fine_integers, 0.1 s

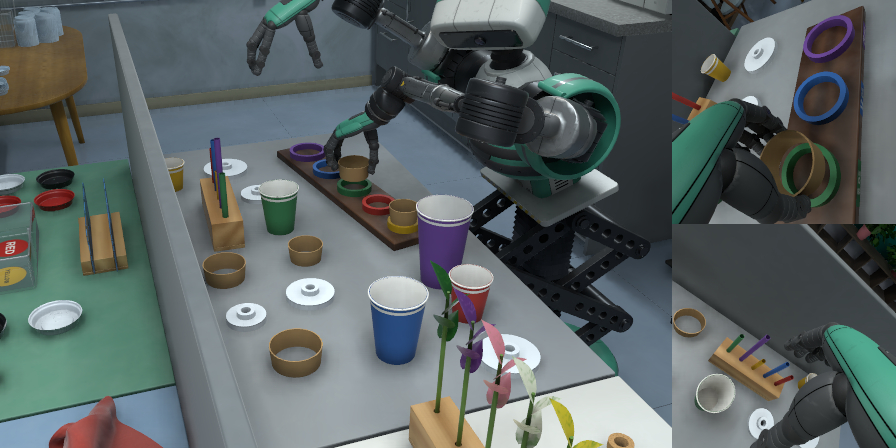R 585 0 1109, 0 0 -100, 100 0 0, 96, tips 15 -12 123, 21 106 124, 4 106 125, -13 107 122, -28 104 102. L 426 -69 857, 1 1 -100, -71 71 0, 64, tips 15 -8 125, 21 -88 126, 4 -86 125, -12 -81 122, -27 -84 109. Base. Camera 922 1284 1495, -28 -83 -48, -95 32 0
58505,17,110908,-22217,-22209,4,9600,1494,-1202,12307,2111,10564,12424,395,10632,12533,-1255,10667,12163,-2815,10435,10223,42615,-6930,85689,-12000,28856,30,6370,1502,-799,12457,2102,-8769,12567,397,-8569,12541,-1239,-8137,12183,-2736,-8365,10912,0,0,0

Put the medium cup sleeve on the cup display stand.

58536,9,110881,-22217,-22207,4,9600,1492,-1200,12307,2112,10562,12425,393,10631,12533,-1256,10666,12164,-2815,10434,10224,42682,-6821,85248,-11978,28806,134,6059,1508,-965,12467,2102,-8709,12570,399,-8404,12533,-1244,-8157,12180,-2777,-8391,10936,3,-5,3
